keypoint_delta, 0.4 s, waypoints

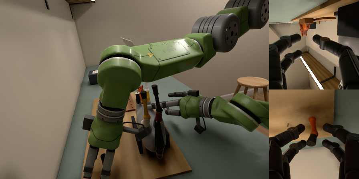R -126 314 291, -35 94 0, -1 0 -100, 33, tips 18 -24 147, 18 24 147, -18 24 147, -18 -24 147. L 84 281 519, -62 22 75, -78 -8 -62, 21, tips 18 4 145, 18 -33 147, -18 -33 146, -18 108 124. Base. Camera 359, -5 38 92, 99 12 0

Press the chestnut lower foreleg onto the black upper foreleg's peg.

R498502500501501490501500511t500506500i500495500m500495500r500505500 L499512498500504500508498506t500500500i500500500m500500500r500499502 B500500500
